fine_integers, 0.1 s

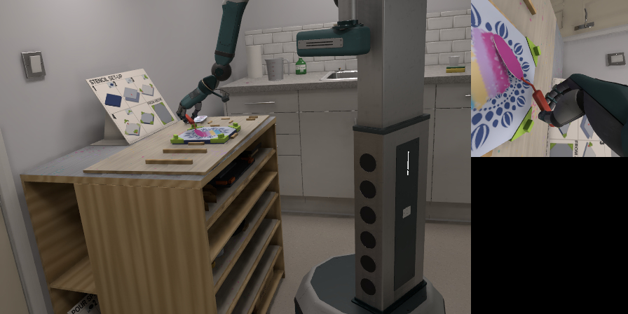R 548 389 929, 58 -12 -80, 20 98 -1, 13, tips 16 32 124, 23 60 125, 6 60 125. Base. Camera -869 1216 1227, 77 -57 -28, -61 -79 -9
54761,38943,92879,2439,24930,-914,1260,1568,3222,12443,2317,6006,12501,609,5959,12501,0,0,0

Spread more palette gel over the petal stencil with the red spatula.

55865,38456,92862,2656,24912,-989,0,1734,5128,11833,2170,5019,12144,543,5097,12132,2,0,2
